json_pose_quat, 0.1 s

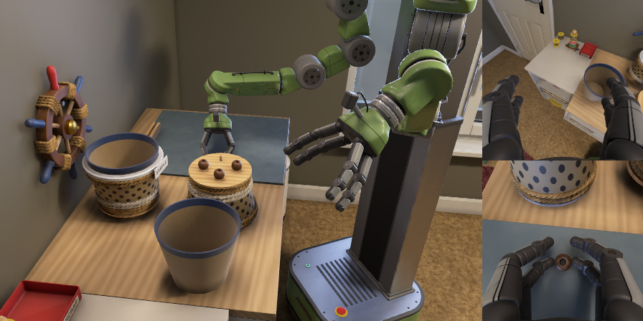R 526 -158 839, 24 59 -77, 93 -37 0, 24, tips 19 -20 146, 18 19 146, -18 21 147, -18 -21 147. L 559 471 1176, 79 0 -62, 0 -100 0, 126, tips 18 74 147, 18 -74 147, -18 -74 147, -18 74 147. Base. Camera 933 1034 1613, -32 -79 -53, -93 37 2
{"right": {"position": [0.526, -0.158, 0.839], "rotation": [0.191, -0.778, -0.528, -0.282], "gripper": 0.024, "thumb": [0.019, -0.020, 0.146], "index": [0.018, 0.019, 0.146], "middle": [-0.018, 0.021, 0.147], "ring": [-0.018, -0.021, 0.147]}, "left": {"position": [0.559, 0.471, 1.176], "rotation": [0.000, 0.899, 0.001, 0.438], "gripper": 0.126, "thumb": [0.018, 0.074, 0.147], "index": [0.018, -0.074, 0.147], "middle": [-0.018, -0.074, 0.147], "ring": [-0.018, 0.074, 0.147]}, "base": [0.000, 0.000, 0.000]}

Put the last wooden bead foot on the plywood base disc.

{"right": {"gripper": 0.015, "thumb": [0.019, -0.016, 0.145], "index": [0.018, 0.014, 0.145], "middle": [-0.018, 0.015, 0.145], "ring": [-0.018, -0.015, 0.145]}, "left": {"position": [0.560, 0.471, 1.176], "rotation": [0.001, 0.899, 0.002, 0.438]}}
